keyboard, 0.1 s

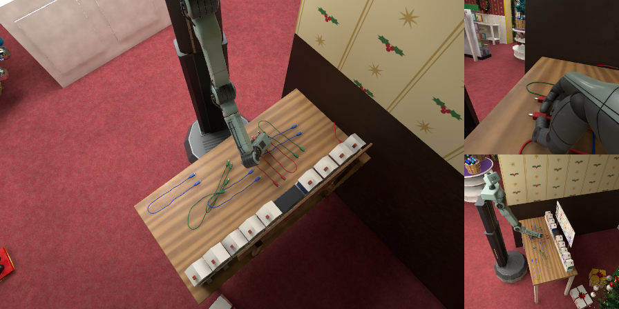R 70 1483 700, -23 86 45, 80 -10 60, 0, tips 22 41 129, 24 69 130, 8 53 89, -13 49 79. Base. Camera 1485, -4 92 38, 100 4 0

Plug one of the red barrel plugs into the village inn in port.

> r1 x1 thumb 0 1 0
